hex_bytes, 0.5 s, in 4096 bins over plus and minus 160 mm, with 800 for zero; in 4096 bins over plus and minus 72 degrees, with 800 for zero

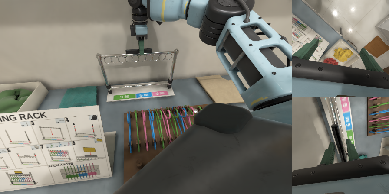R -23 254 558, 0 100 0, 13 0 -99, 31. L -467 77 -198, 0 100 0, -80 0 -61, 110. Base. Head -37 47. Camera 538, 0 73 68, 100 0 0

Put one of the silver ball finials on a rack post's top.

85983558380080080092B800800800800800800000800800800800800
